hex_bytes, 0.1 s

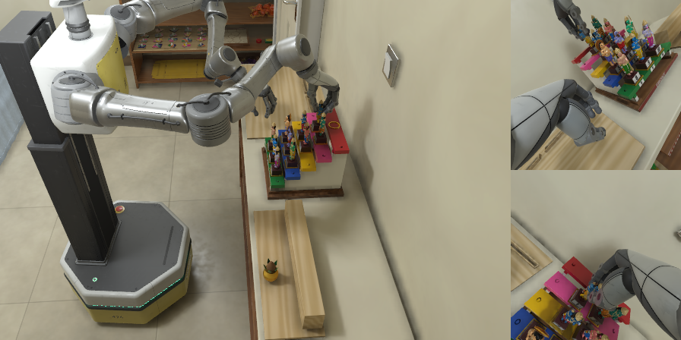R 214 801 1144, -3 100 -7, 98 4 19, 8, tips 17 39 134, 25 64 136, 7 61 136, -11 57 131. L 34 944 1313, 20 98 -7, -91 21 34, 27, tips 15 -29 134, 25 -72 135, 6 -73 135, -11 -73 131. Base. Camera 1045, 1 68 73, 100 -1 0

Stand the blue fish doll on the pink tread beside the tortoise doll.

7F07FF801800800800FFF800800800800800800800800800800800800800800800800800800BCC800800800800800800800800800800800800800800800
